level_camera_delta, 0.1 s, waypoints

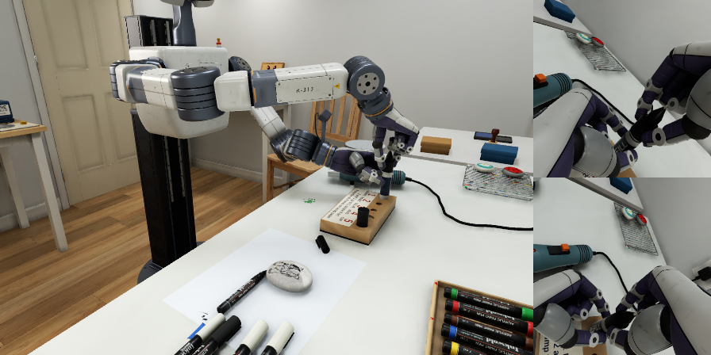R 282 233 722, 3 100 1, 92 -3 39, 8, tips 15 30 124, 16 62 125, 7 45 63, -10 43 56, -22 42 51. L 280 275 727, 49 35 -80, -85 0 -52, 7, tips 15 -30 125, 16 -60 125, 6 -44 67, -9 -41 58, -21 -40 53. Base. Camera 350, 0 35 94, 100 0 0

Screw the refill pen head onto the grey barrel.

R501501500500581500492t502517495i503482494m500500500r500499501l500500500 L501500500500501500493t501486496i501510497m500500497r500499498l500499498 B500500500
